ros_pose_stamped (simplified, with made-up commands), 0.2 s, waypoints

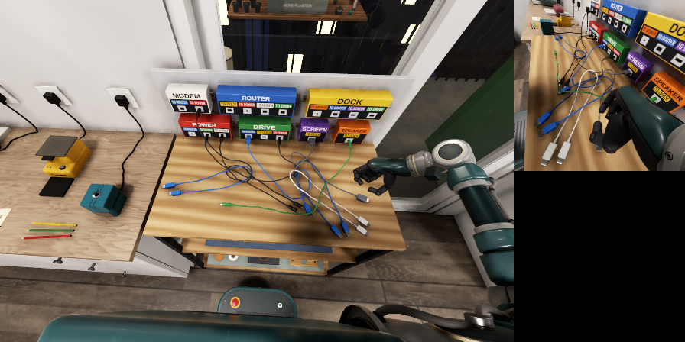R 444 -317 85, -32 28 -91, 69 73 -1, 8, tips 18 30 106, 18 63 107, 7 44 74, -10 40 66, -22 39 60. Base. Head 3 57. Camera 122 -2 665, 54 3 -84, 5 -100 0
pose: {position: {x: 0.4440, y: -0.3167, z: 0.0854}, orientation: {x: -0.362, y: -0.906, z: -0.075, w: 0.204}}
gripper: {position: 0.0082}
thumb: {thumb_x: 0.0178, thumb_y: 0.0303, thumb_z: 0.1062}
index: {index_x: 0.0181, index_y: 0.0635, index_z: 0.1073}
middle: {middle_x: 0.0065, middle_y: 0.0436, middle_z: 0.0741}
ring: {ring_x: -0.0099, ring_y: 0.0404, ring_z: 0.0662}
little: {little_x: -0.0216, little_y: 0.0388, little_z: 0.0599}
base: {forward: 0.0000, left: 0.0000, turn_left: 0.000}
head: {pan: 0.050, tilt: 1.001}

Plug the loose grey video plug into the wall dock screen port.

pose: {position: {x: 0.4383, y: -0.3156, z: 0.0834}, orientation: {x: -0.290, y: -0.932, z: -0.059, w: 0.211}}
gripper: {position: 0.0080}
thumb: {thumb_x: 0.0179, thumb_y: 0.0301, thumb_z: 0.1063}
index: {index_x: 0.0181, index_y: 0.0636, index_z: 0.1074}
middle: {middle_x: 0.0065, middle_y: 0.0437, middle_z: 0.0736}
ring: {ring_x: -0.0099, ring_y: 0.0404, ring_z: 0.0663}
little: {little_x: -0.0208, little_y: 0.0391, little_z: 0.0594}
head: {pan: 0.048, tilt: 1.000}
